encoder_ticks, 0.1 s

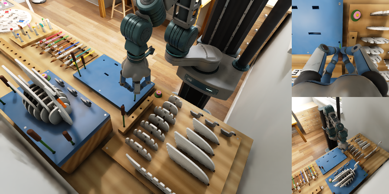R joints 50 -45 -2 124 -1 58 -50, 455 -154 973, 0 1 -100, 71 70 0, 8, tips 0 -13 156, 13 0 156, 0 14 156, -14 0 156. Torso joints 583. Base. Camera 802 110 1491, -52 -31 -80, -59 81 7
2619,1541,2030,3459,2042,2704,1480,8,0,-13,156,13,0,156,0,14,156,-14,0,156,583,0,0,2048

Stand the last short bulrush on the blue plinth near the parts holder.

2624,1541,2030,3463,2046,2699,1472,0,0,-6,152,1,0,149,0,2,150,-2,0,149,583,0,0,2048
